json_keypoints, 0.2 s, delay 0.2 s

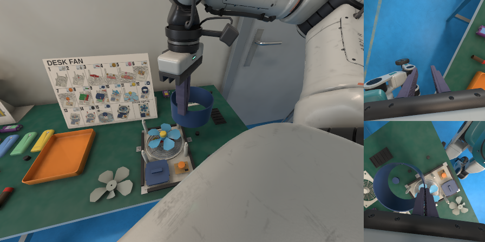R 337 -245 203, 0 0 -100, -37 93 0, 3. L 316 327 135, 0 1 -100, 100 1 0, 40. Base. Head -42 46. Camera 130 -55 444, 52 -46 -72, -67 -74 0
{"right": {"points": [336.9, -245.2, 322.6, 341.1, -255.4, 202.5, 332.6, -234.0, 202.6]}, "left": {"points": [316.4, 326.1, 255.0, 345.7, 326.9, 134.8, 285.9, 326.5, 135.1]}, "base": [0.0, 0.0, 0.000], "head": [-0.733, 0.803]}

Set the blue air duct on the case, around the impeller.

{"right": {"points": [331.3, -186.8, 326.7, 338.6, -194.3, 206.7, 325.2, -179.5, 206.6]}, "left": {"points": [316.3, 326.7, 254.7, 345.6, 327.4, 134.6, 285.8, 327.1, 134.9]}, "head": [-0.731, 0.803]}
